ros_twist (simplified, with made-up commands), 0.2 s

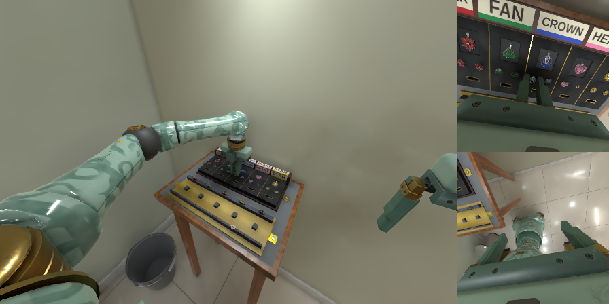R 418 -145 214, 0 0 -100, 0 -100 0, 110. L 593 280 21, 0 0 -100, 0 -100 0, 14. Base. Head 32 34. Camera 173 48 435, 70 45 -55, 54 -84 0

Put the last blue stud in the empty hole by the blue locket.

right_twist: {linear: {x: 0.000, y: 0.000, z: 0.000}, angular: {x: 0.00, y: 0.00, z: 0.00}}
right_gripper: {position: 0.110}
left_twist: {linear: {x: 0.003, y: -0.003, z: -0.017}, angular: {x: 0.00, y: 0.00, z: 0.00}}
left_gripper: {position: 0.009}
cmd_vel: {linear: {x: 0.000, y: 0.000}, angular: {z: 0.00}}
head: {pan: 0.00, tilt: 0.00}
